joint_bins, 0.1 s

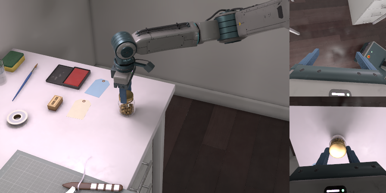R joints 8 51 79 50 -91 -149, 483 -626 81, 0 0 -100, 63 77 0, 50. L joints 38 14 73 37 -102 123, 706 286 165, 16 -40 -90, -86 -50 7, 110. Torso joints 790. Camera 887 389 1065, -31 -67 -67, -90 43 0

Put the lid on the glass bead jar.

128 127 127 127 128 133 92 128 128 128 128 128 128 255 128
